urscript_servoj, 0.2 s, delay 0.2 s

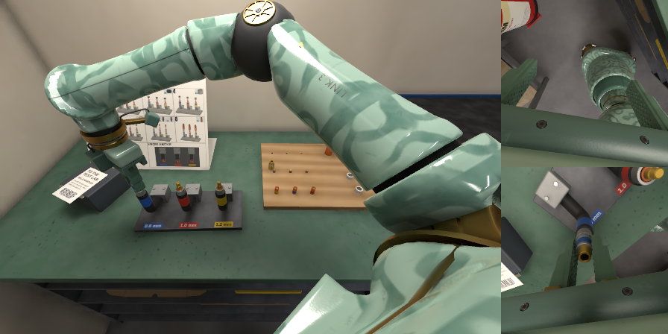R joints 119 10 -117 74 141 -87 156, 563 -52 163, 0 0 -100, -97 -26 0, 19. L joints 144 65 -109 123 158 -121 98, 383 291 298, 0 0 -100, 0 -100 0, 110. Torso joints 275. Base. Head -40 44. Camera 155 -52 514, 55 -46 -69, -64 -77 0
servoj([2.0758, 0.1686, -2.0501, 1.2842, 2.4636, -1.5240, 2.7262]) # right
rq_move(212) # right
servoj([2.5089, 1.1309, -1.9081, 2.1395, 2.7500, -2.1110, 1.7107]) # left
rq_move(0) # left
set_torso([0.275])
set_base([0.000, 0.000, 0.0000])
set_head([-0.6979, 0.7662])

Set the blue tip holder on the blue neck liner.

servoj([2.0144, 0.1959, -1.9457, 1.2869, 2.4004, -1.6087, 2.2978]) # right
rq_move(177) # right
set_base([0.000, 0.000, -0.0001])
